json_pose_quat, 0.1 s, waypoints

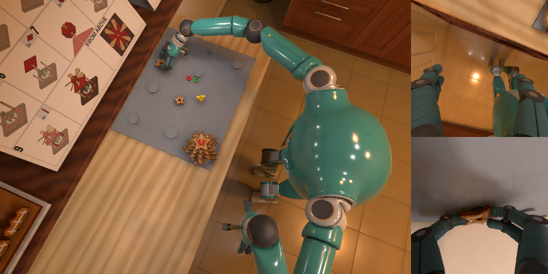R 742 -421 18, 56 32 -76, -33 93 14, 33, tips 0 -29 130, 12 22 131, -12 19 130. L 325 296 229, 1 1 -100, 0 -100 -1, 126, tips 0 75 145, 12 -74 147, -12 -74 147. Base. Camera 468 273 1058, 1 -31 -95, -100 -10 2
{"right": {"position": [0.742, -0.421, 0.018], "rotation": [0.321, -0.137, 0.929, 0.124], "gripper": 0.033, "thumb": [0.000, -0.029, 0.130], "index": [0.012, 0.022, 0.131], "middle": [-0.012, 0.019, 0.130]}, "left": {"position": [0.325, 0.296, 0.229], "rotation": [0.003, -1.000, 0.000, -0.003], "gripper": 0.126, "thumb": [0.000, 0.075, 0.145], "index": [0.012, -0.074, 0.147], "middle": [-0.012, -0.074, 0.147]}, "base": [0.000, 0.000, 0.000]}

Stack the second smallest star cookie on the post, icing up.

{"right": {"position": [0.742, -0.422, 0.017], "rotation": [0.319, -0.140, 0.929, 0.124], "gripper": 0.032, "thumb": [0.000, -0.023, 0.129], "index": [0.012, 0.021, 0.130], "middle": [-0.012, 0.020, 0.131]}, "left": {"position": [0.325, 0.296, 0.228], "rotation": [0.002, -1.000, 0.000, -0.008]}}
